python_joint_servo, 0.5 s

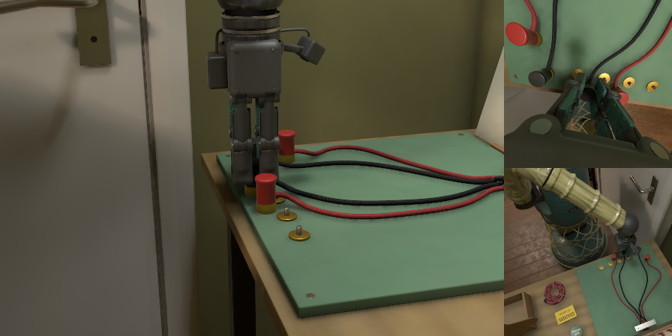R joints 149 -1 41 110 -26 -48 68, 592 109 37, 1 0 -100, -22 -98 0, 19. Torso joints 396. Camera 354 -621 323, 29 89 -36, 95 -31 -2
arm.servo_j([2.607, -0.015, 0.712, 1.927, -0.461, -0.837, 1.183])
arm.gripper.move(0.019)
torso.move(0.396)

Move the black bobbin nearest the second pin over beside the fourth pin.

arm.servo_j([2.617, 0.013, 0.718, 1.909, -0.463, -0.881, 1.138])
arm.gripper.move(0.008)
